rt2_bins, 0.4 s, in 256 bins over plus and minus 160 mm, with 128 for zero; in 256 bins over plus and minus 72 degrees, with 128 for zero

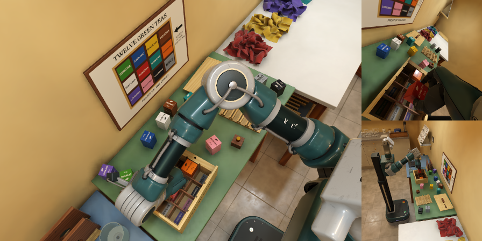R 432 58 152, 1 -3 -100, 3 -100 3, 25, tips 15 18 124, 15 72 125, 7 45 63, -10 43 56, -22 41 51. Base. Camera 220 189 887, 36 -39 -85, -82 -57 -9

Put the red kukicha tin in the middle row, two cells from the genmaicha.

0 127 128 96 128 128 128 228 128 128 128 128 128 128 128 128 128 128 128 128 128 128 128 128 128 128
